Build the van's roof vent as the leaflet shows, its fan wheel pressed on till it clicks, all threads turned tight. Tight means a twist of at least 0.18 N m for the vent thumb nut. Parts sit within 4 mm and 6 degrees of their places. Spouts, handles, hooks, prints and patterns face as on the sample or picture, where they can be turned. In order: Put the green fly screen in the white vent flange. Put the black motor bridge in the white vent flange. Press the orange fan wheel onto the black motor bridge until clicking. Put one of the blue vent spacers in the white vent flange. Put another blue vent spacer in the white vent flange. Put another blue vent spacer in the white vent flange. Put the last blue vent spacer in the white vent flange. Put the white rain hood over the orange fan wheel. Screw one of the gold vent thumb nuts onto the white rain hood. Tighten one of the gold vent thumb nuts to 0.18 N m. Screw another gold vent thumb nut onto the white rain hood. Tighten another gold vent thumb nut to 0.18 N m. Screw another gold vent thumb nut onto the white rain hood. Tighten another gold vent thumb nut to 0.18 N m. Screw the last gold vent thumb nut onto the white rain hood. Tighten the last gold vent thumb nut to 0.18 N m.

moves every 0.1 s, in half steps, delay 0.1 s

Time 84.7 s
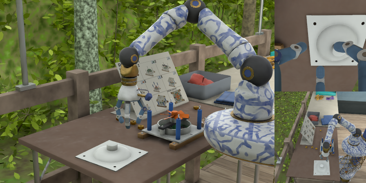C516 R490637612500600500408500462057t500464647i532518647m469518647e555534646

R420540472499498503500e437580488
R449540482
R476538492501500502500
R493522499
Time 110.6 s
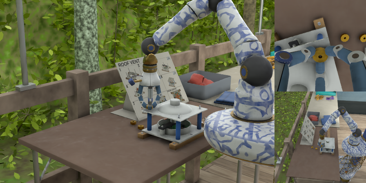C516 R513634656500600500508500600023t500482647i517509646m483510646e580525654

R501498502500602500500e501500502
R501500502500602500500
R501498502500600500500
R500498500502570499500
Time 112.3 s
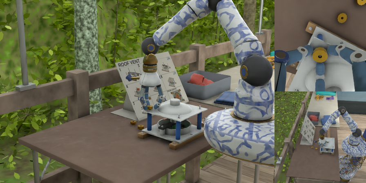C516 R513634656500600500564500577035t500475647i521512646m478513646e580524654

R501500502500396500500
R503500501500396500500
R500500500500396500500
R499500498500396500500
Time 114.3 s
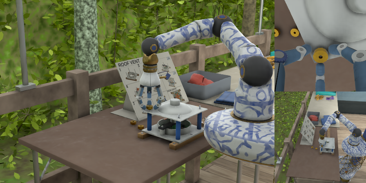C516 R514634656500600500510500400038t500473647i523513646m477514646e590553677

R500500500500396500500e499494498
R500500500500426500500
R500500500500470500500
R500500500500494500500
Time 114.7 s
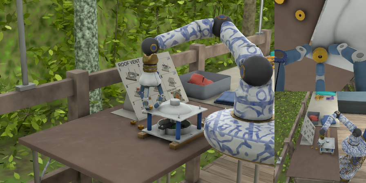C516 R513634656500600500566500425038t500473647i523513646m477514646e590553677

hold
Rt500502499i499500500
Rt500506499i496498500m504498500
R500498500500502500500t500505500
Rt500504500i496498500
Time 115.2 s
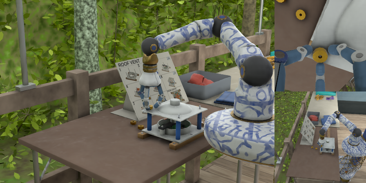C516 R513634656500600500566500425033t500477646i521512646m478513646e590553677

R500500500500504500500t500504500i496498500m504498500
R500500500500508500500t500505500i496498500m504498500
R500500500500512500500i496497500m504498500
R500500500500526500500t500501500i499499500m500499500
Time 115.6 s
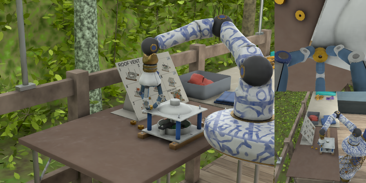C516 R513634656500600500563500422025t500480647i518510647m482511647e590553677

R500500500500544500500t500504498i494497497m505496497
R500500500500566500500t500508496i489494494m510493495
R500500500500588500500t500511495i485492492m513491493
R500500500500600500500
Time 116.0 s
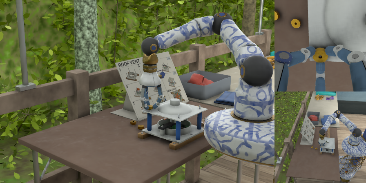C516 R514634656500600500527500404023t500482646i517509646m483510646e589550676

R500500500500604500500
R500498500500606500500
R500498500500606500500
R498500501500604500500i486494493
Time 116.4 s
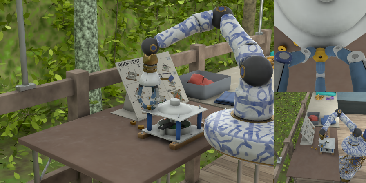C516 R514634656500600500451500413022t500482646i517509646m483510646e588543672

R498500501500604500500
R498498501501604502500
R498498501501604502500
R499500503500604500500
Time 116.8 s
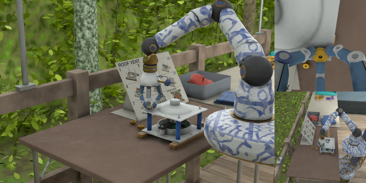C516 R514634656500600500403500474022t500482646i517509646m483510646e586536667

R499500503498604501500
R499498503500604500500
R499498503500604500500
R499500503501604502500
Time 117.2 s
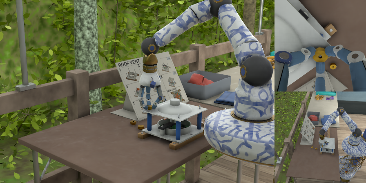C516 R513634656500600500414500551022t500482646i517509646m483510646e583530661

R501500502501604502500
R501498502500606500500
R501498502500604500500e491486480
R501500502500604500500e495492489
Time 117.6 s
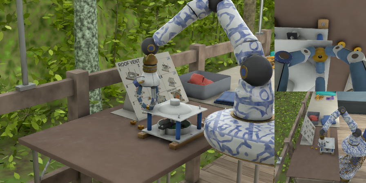C516 R513634656500600500475500597022t500481646i517509646m483510646e580525655

R501500502500604500500e497496495
R501500502500606500500e502500499
R503500501500606500500e504502503
R503500501500604500500e500496496
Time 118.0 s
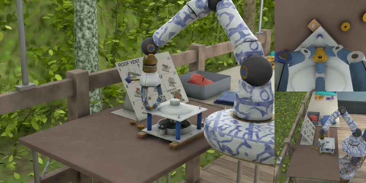C516 R513634656500600500552500585022t500481646i516509646m483509646e579524654

R503500501500604500500
R502500499500572500500
R500500500500530500500
Rt500508496i489497495m509495495
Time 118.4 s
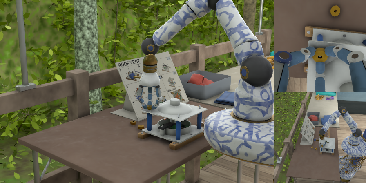C516 R513634656500600500592500539022t500481646i516509646m483510646e578523651

Ri491498496m508495496
Rt500506497i492498497m508496497
Rt500503499i496498499m504498499
R502498499500498500500t500500501i500499500m501500500
R502498499500494500500t500499500i501500500m499500500
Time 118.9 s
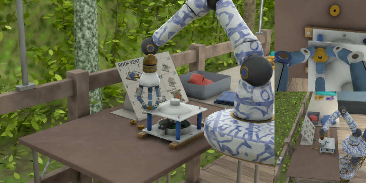C516 R513634656500600500592500539023t500481646i516510646m482510646e578523651

R502500499500488500500t500498500i501501500m499501500
R500500500500472500500t500498499i502501499m498501499
R500500500500450500500t500496500i503502500m497502500
R500500500500426500500t500494500i505503500m496502500
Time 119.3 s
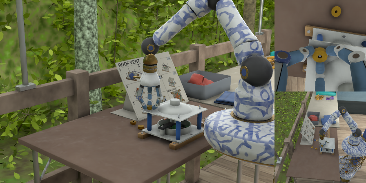C516 R513634656500600500587500549027t500478647i518510646m481511646e579523652

R500500500500408500500t500495500
R500500500500398500500m498502500
R500500500500394500500
R500500500500396500500
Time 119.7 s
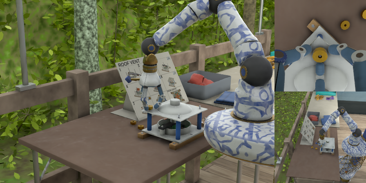C516 R513634656500600500539500592037t500473646i523513646m477513646e582528658

R500500500500396500500
R500500500500398500500
R500500500500398500500
R500500500500396500500
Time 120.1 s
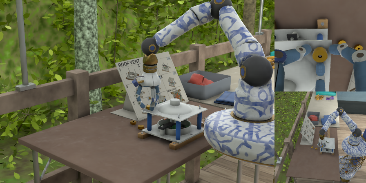C516 R513634656500600500462500593038t500473646i523513646m477514646e585534664

R500500500500396500500
R500500500500396500500
R500500500502396499500
R500500500502396499500
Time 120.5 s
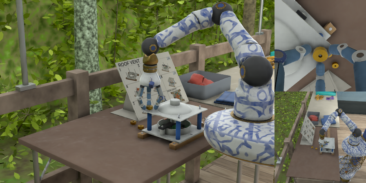C516 R513634656500600499408500538038t500473646i523513646m477514646e587540670

R500500500500396500500
R500500500499396498500
R500500500502396499500
R499500498500396500500
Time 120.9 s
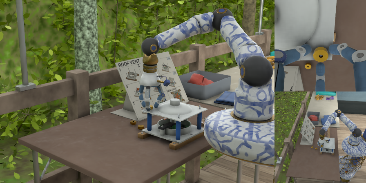C516 R513634656500600500408500461038t500473646i523513646m477514646e589546674

R502498499500396500500e505532515
R503500501500396500500
R500500500500396500500
R499500498502396499500e497498499
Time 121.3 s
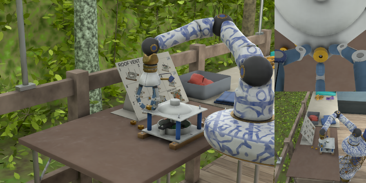C516 R514634656500600499463499407038t500473646i523513646m477514646e590553677

R500500500502396499500
R500500500500396500500e499506503
R500500500500398500500e499496498
R500500500500426500500
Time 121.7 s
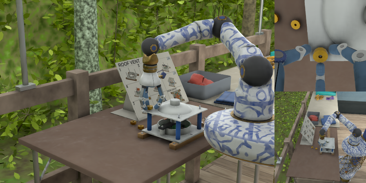C516 R513634656500600500540500408038t500473646i523513646m477514646e590554677

R500498500500468500500
R500498500
hold
hold
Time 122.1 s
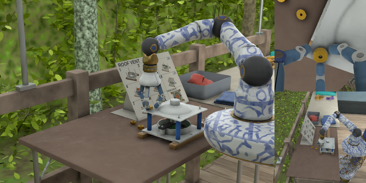C516 R513634656500600500568500426038t500473646i523513646m477514646e590554677

hold
Rt500504500i497498500m502498500
R500500500500502500500t500505500i496498500m503498500
R500500500500504500500i496498500
R500500500500504500500t500505500i496498500m504498500
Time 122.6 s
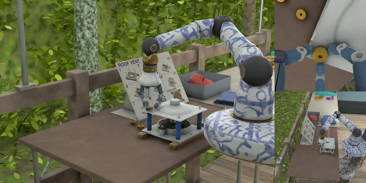C516 R513634656500600500567500426033t500476646i521512647m478513646e590554677

R500500500500508500500t500505500i496498500
R500498500500514500500i496497500m504498500
R500498500500530500500t500499500i496497500m504498500
R500500500500550500500t500501500i499499500m500499500
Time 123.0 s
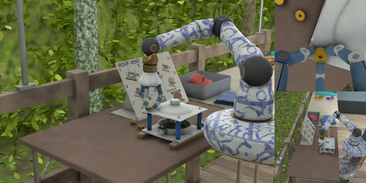C516 R513634656500600500562500421026t500480647i518510647m481511646e590553677

R500500500500576500500t500506498i494497497m505497498
R500500500500594500500t500511496i488495494m509493495
R500500500500602500500t500513494i485493492m513492493
R500500500500604500500m512492493
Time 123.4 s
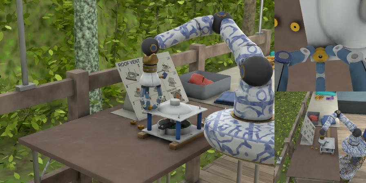C516 R513634656500600500513500401023t500481647i517509647m483511646e589548675

R500500500500606500500t500511495
R500498500500606500500
R500498500500604500500
R500498500501606502500
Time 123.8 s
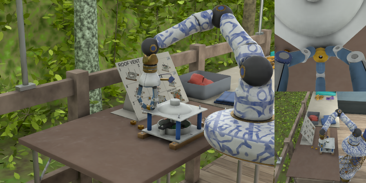C516 R514634656500600500438500421022t500481646i517509646m483510646e587542671

R498498501501606502500
R498498501498604501500
R498498501498604501500
R498500501500604500500
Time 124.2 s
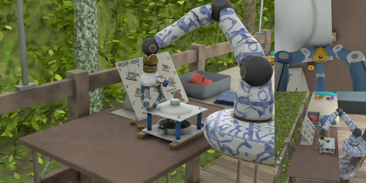C516 R514634656500600500401500489022t500481646i517509646m484510646e585535666

R498498501500604500500
R498498501501604502500
R499498503501604502500
R499498503500606500500m510492494
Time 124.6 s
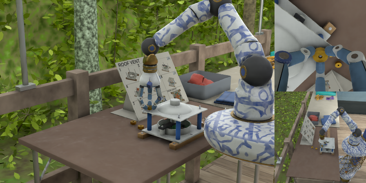C516 R514635656500600500422500563022t500481646i517509646m483510646e582529660

R499500503500606500500
R501498502500606500500e491486482
R501498502500604500500e499496494
R501500502500604500500e499498498
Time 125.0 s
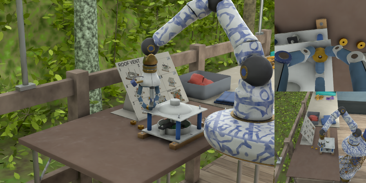C516 R513635656500600500491500600022t500481647i516509646m483509646e580525654

R501498502500604500500e499498498
R501500502500606500500
R501500502500606500500i487494493m512494494
R502498499500598500500
